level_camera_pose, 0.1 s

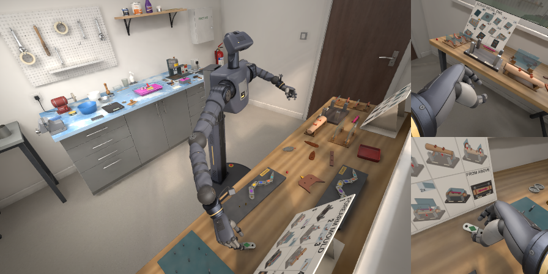R 70 776 407, 59 81 -1, -2 0 -100, 20, tips 15 22 124, 15 72 125, 6 43 74, -9 40 66, -22 40 59. L 648 723 1523, -2 61 -79, -100 -1 2, 15, tips 15 -26 124, 15 -68 126, 7 -43 74, -10 -40 66, -21 -39 60. Base. Camera 824, -5 56 82, 100 9 0
R518694352559581499498500400020t500500500i500500500m500500500r500500500l500500500 L662681631498561421400499502015t500500500i500500500m500500500r500500500l500500500 B500500500

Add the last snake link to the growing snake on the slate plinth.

R520697351559581497495499400016t500503499i500496500m500500499r500500499l501500500 Ll500500499
